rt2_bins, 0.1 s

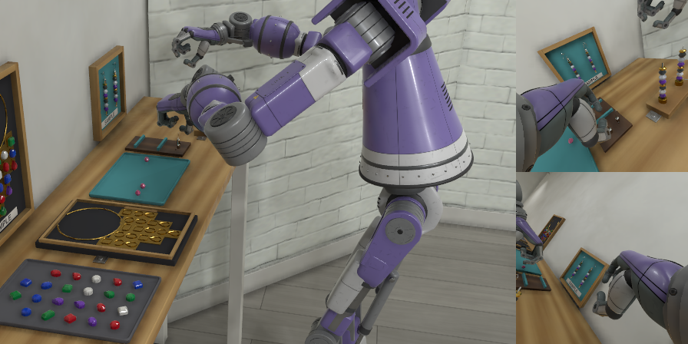R 604 -157 156, 37 58 -72, 40 60 69, 10, tips 17 29 106, 18 65 108, 6 43 74, -10 40 66. L 491 74 57, 14 -25 -96, -98 13 -17, 7, tips 17 -31 106, 18 -63 108, 7 -44 74, -10 -40 66. Base. Camera -265 1495 729, 32 -84 -44, -93 -37 4

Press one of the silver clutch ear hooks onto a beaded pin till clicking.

0 128 128 128 128 128 128 228 128 128 128 128 128 128 128 128 128 128 128 128 128 128 120 128 128 128 234 128 128 128 128 128 128 128 128 128 128 128 128 128 128 128
